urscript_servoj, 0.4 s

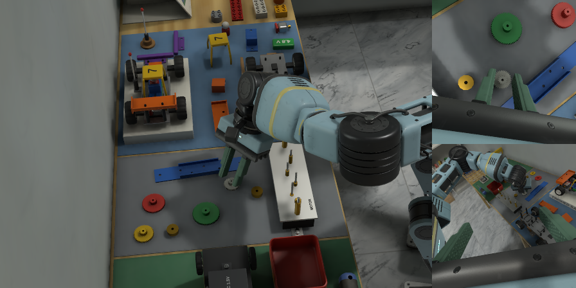R joints 108 30 -30 123 -82 80 16, 409 -38 1157, 15 87 -48, 97 -22 -10, 110. L joints -46 133 63 99 -111 81 116, 584 358 815, 23 40 -89, 87 -49 0, 28. Torso joints 328. Base. Camera 373 1171 1887, 18 -63 -75, -97 -23 -5
servoj([1.8845, 0.5267, -0.5199, 2.1386, -1.4266, 1.4025, 0.2850]) # right
rq_move(0) # right
servoj([-0.8030, 2.3265, 1.1055, 1.7192, -1.9287, 1.4219, 2.0201]) # left
rq_move(190) # left
set_torso([0.328])
set_base([0.000, 0.000, 0.0000])

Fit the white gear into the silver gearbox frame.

servoj([1.8806, 0.5282, -0.5197, 2.1401, -1.4271, 1.4012, 0.2833]) # right
servoj([-0.8469, 2.3218, 1.1272, 1.7096, -1.9568, 1.4097, 2.0166]) # left
set_torso([0.329])
